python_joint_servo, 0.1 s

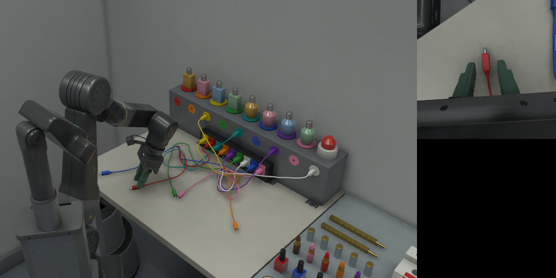R joints 37 25 94 17 79 -142, 341 -212 30, -6 41 -91, 99 14 0, 31. Torso joints 333. Base. Camera -969 -167 1068, 81 -18 -55, -20 -98 2
arm.servo_j([0.653, 0.444, 1.647, 0.302, 1.376, -2.475])
arm.gripper.move(0.031)
torso.move(0.333)
base.move(0.000, 0.000, 0.000)

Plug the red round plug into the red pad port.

arm.servo_j([0.644, 0.453, 1.673, 0.306, 1.338, -2.479])
